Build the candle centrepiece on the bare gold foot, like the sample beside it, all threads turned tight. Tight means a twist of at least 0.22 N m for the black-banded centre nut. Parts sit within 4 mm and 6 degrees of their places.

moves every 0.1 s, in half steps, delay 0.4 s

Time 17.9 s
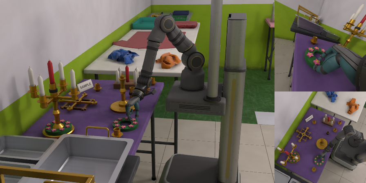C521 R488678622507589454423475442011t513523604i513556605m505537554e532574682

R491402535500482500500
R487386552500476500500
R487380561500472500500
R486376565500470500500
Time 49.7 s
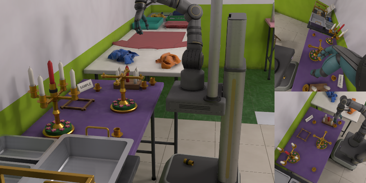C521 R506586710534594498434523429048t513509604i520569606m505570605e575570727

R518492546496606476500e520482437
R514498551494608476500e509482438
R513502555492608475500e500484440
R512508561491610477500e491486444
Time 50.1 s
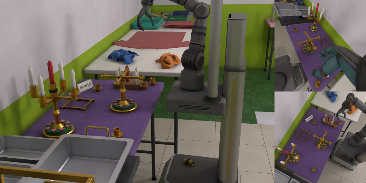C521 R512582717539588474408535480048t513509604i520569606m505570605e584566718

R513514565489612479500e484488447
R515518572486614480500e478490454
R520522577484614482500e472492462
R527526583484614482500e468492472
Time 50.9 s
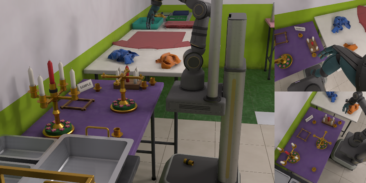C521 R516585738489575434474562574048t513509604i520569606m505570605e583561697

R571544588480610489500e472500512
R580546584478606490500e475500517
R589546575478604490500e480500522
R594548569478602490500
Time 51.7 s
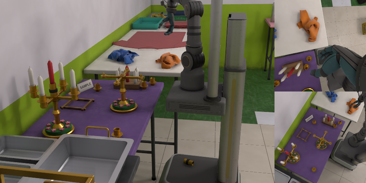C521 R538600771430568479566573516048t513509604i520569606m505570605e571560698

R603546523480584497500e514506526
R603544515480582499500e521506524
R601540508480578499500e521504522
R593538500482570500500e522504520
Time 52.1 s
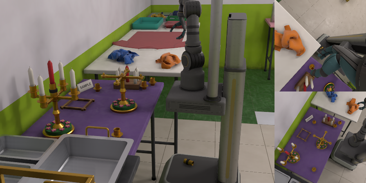C521 R557609782430570513563570465048t513509604i520569606m505570605e570561703

R585534496484564500500e521504515
R576532492483560502500e521506513
R568528490485554502500e522506512
R561526488485548502500e520506509
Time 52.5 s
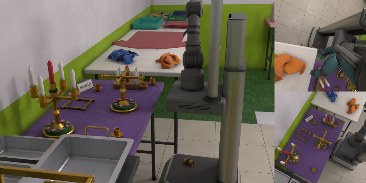C521 R576617785443574537536562430048t513509604i520569606m505570605e573562708

R553522486487542501500e519504507
R545520486489536501500
R536516488491530502500
R529512491494524501500
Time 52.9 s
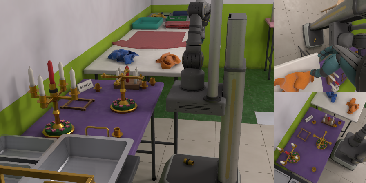C521 R591624784458577548505554416048t513509604i520569606m505570605e577563711

R520508493496518501500
R514506495496512501500
hold
hold
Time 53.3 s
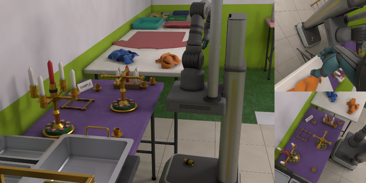C521 R600627782468580551485549414048t513509604i520569606m505570605e580563712

hold
hold
hold
R498498500
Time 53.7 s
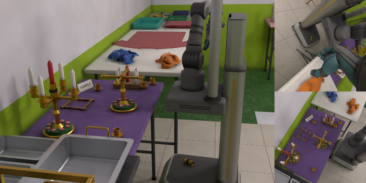C521 R603628781471581551478546414048t513509604i520569606m505570605e581564713

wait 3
R498502500
R496512499e503512495
R498526501e503526495
R498542501e503540497
R498552501e500546500
R498558500e500548500
R498554500e500548500
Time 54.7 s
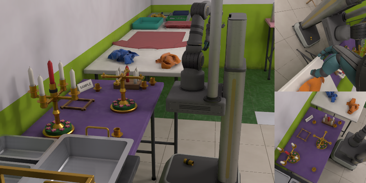C521 R603630781471581551478546414048t513509604i520569606m505570605e581564712

R498548500e498548500
R498546501e499548498
R498546501e499548498
R500546502e500548498
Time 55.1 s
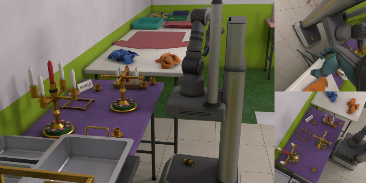C521 R603640781471581551478546414048t513509604i520569606m505570605e582572712

R500546500e498548500
R498546500e498548500
R498546500e499548498
R498546501e500548498
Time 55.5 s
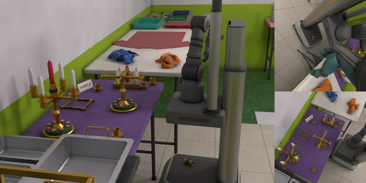C521 R603649781471581551478546414048t513509604i520569606m505570605e581581712

R500544502e500548498
R498534501e499546498
R498520500e499530498
R498506500
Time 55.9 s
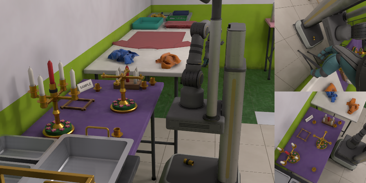C521 R603658780471581551478546414048t513509604i520569606m505570605e581590712

hold
hold
hold
R498522493498502500500t500501500m500499500
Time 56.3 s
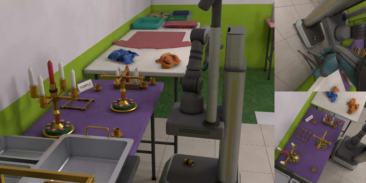C521 R603663781471581551478547414048t513509604i520569606m505570605e581598712

R496548484494504501500
R494578474489508503500
R492600467486510505500
R491614463486510505500
R491622461484510504500
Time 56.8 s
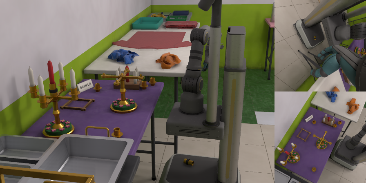C521 R603664780472581551478546414048t513509604i520569606m505569605e581598712

R492622459484510504500
R492624459483510504500e531528541
R492622459484512504500
R492622459484512504500
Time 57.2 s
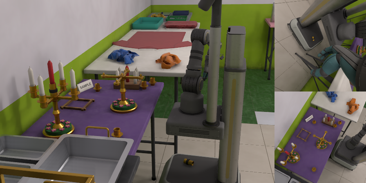C521 R602681775472584546472539412047t513510604i520569606m505569605e583600715

R490620456484512504500
R487620452482510506500
R486618447482510506500e543560552
R483616442483512504500e544564546
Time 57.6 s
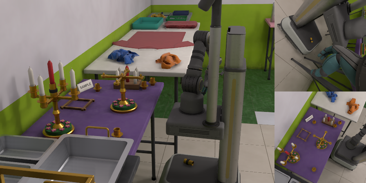C521 R600705767472588539465529411046t513510604i520569606m505569605e588604722

R478610437484512504500e542566539
R476606430484510504500e538570536
R472600423484510504500e538572530
R471598419487510503500
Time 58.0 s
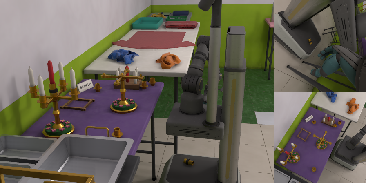C521 R598728758471590531458517411046t513510604i520569606m505569605e595614733

R467592416487510503500
R466588413484510504500
R463580415484510504500
R464574419487508503500e530582503
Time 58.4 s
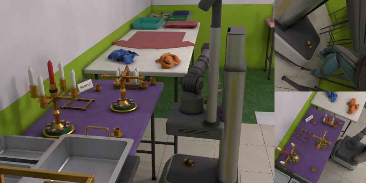C521 R594748745469592524451507413046t513510604i520569606m505569605e603628740

R468562430491506502500e531570493
R472550439494504501500
R474542446496502501500
R476540449496502501500
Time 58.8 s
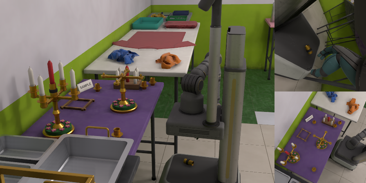C521 R588765729468593517445497416046t513510604i520569606m505569605e610643743

R476540449
R476538449498502500500
R477532453498502500500
R479526460
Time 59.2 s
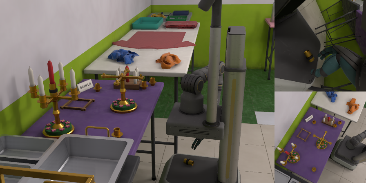C521 R582776717467593514443492418046t513510604i520569606m505569605e614655742

R485516476
hold
hold
hold
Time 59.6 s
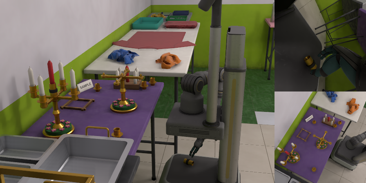C521 R578783707467593513442491419046t513510604i520569606m505569605e617665739

hold
hold
hold
hold
hold
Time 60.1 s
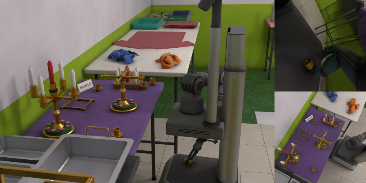C521 R576785704467594513442491419046t513510604i520569606m505569605e618668738

R502500499
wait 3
R496516501t500502500i500498500m500498500
R492530500t500506500m500497500
R490540500t500501500i500499500m500499500
R490540500i500499500
R491538502
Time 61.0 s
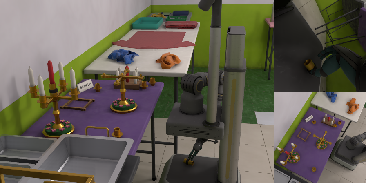C521 R577785704467594513442491419046t513510604i520569606m505569605e618668738

R491532502t500499500
R496520501
hold
hold
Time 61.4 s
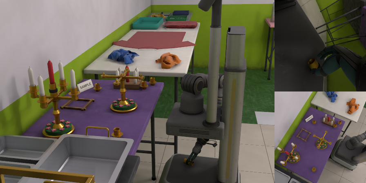C521 R575792704467593513442490419042t513512604i520568606m505567606e616674738

Rt500503500i500497500m500497500
Rt500508500i500491500m500491500
Rt500512500i500488500m500488500
Rt500511500i500493499m500489499
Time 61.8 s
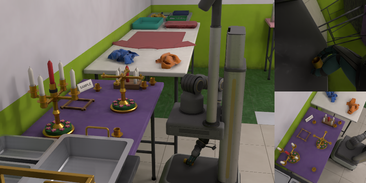C521 R574796704467594513442490419043t513511604i520567606m505567606e615678738

Rt500503500i500494499m500494499
R498500501t500503499m500498499
Rt501512497i499493499m500495498
Rt502521493i499491497m499491496
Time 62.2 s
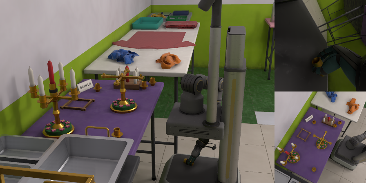C521 R574796704467594513442491419027t513519605i520558606m505559606e615678738

R500500500t502522493i499490497
Rt502522493i499488497m499489496
hold
hold
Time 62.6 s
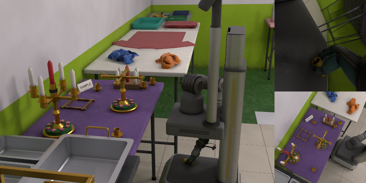C521 R574796704467594513442491419025t513519604i520556605m506557605e615678738

hold
R500498500
R500492500e503492497
R500480500e503480497
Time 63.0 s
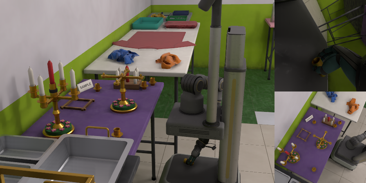C521 R574796704467594513442491419023t513520604i521556606m505557605e615678738

R500464500e503466497
R498452500e502454500
R498442500e504444501
R500444502e502446500
R500446502e500448500
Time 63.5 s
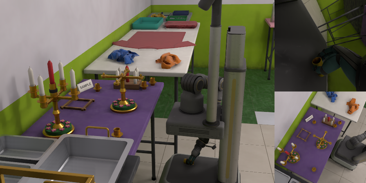C521 R574795704467594513442491419023t513521604i521555606m505557605e616677737

R500450500e498452500
R498448500e500450500
R500450500e500450500
R500448500e500450500
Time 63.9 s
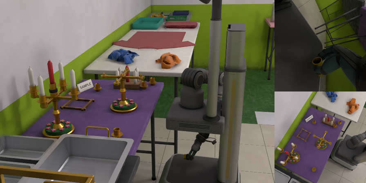C521 R574785704467594513442491419023t513521604i521555606m505557605e616667738

R500450500e500450500
R500452500e500452500
R500454500e500456498
R500456500e500456498
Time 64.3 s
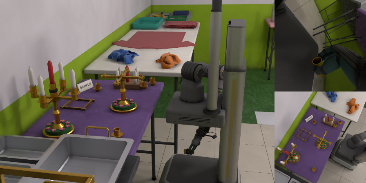C521 R574775704467594513442491419023t513521604i521555606m505557605e616658738

R498462500e499462498
R498474501e498474500
Re498488500
hold
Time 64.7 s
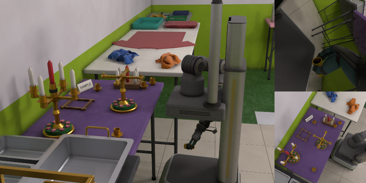C521 R574766704467594513442491419023t513521604i521555606m505557605e616649738

hold
hold
R513484515502498500500
R529468534508494500500
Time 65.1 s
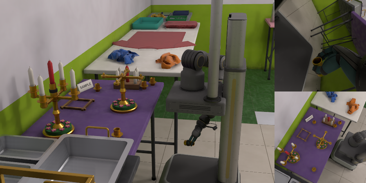C521 R574761704467594513442491419023t513521604i521555606m505557605e616644737

R551448560515490498500
R563434577519486497500
R574420592522484495500
R577408599524482496500e495386503
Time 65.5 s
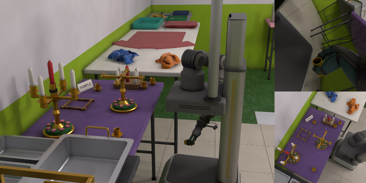C521 R575760706467593513442491419023t513521604i521555606m505557605e616643738

R574400603526482496500t501521493i497489496e494382490
R567394603528480496500
R562390602528482496500
R558386599528482495500
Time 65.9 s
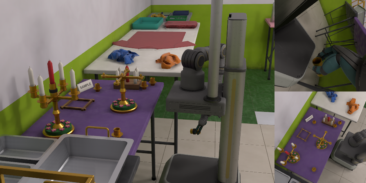C521 R587747720468592522450503414023t513521604i521555606m505557605e616627741

R556382598528482495500
R552380597528482495500
R547376594528482495500e469420459
R544374591531482493500e470426455
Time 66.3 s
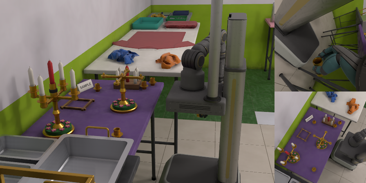C521 R600727740467588534461520410022t513521604i519555605m504557605e613605739

R538370588531480491500e468432455
R532366586531478491500e465442458
R522364586531474493500e464450460
R511362583531468493500t500521494m501490497e463458464
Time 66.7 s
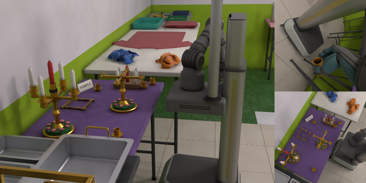C521 R610705758466582545473537411022t513521604i519555605m504557605e606588733

R494360581531460493500e463462468
R477362579532454494500e464468472
R457366576532446496500e466474477
R437374573532436496500e470480487
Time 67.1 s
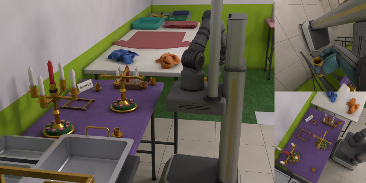C521 R615679774462574555488555417022t513521604i519555605m504557605e600576725

R416386566530430497500e473486493
R401400558527426498500e476492498
R387416548524422502500e480496505
R379426540524420504500
